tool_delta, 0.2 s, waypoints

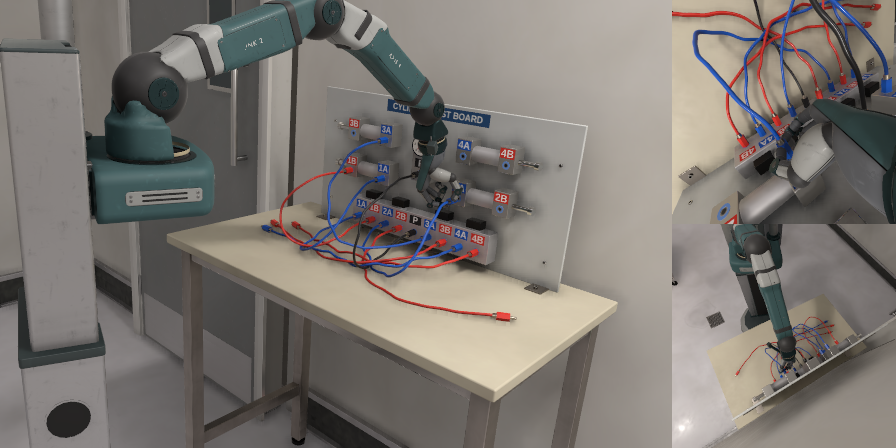R 293 390 1400, 74 67 -12, -54 68 49, 3, tips 17 33 107, 19 57 109, 7 45 62. Base. Camera 1396, 2 31 95, 100 -5 0

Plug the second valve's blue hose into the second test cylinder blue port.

R496501503500500500497t501508496i503485490m500500500 B500500500
